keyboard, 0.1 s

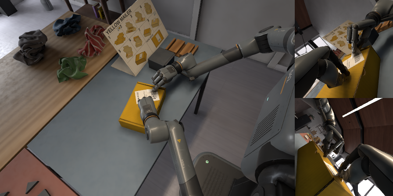R -32 697 515, -74 59 -32, -37 -76 -53, 0, tips 16 41 123, 24 50 124, 6 45 63, -14 43 56. L -65 706 417, -15 88 45, 26 47 -84, 0, tips 11 -40 121, 23 -44 123, 6 -44 69, -13 -41 62. Base. Camera 794, -8 83 55, 100 10 0

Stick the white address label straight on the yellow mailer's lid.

L> thumb 0 -2 -1 index 0 2 -1
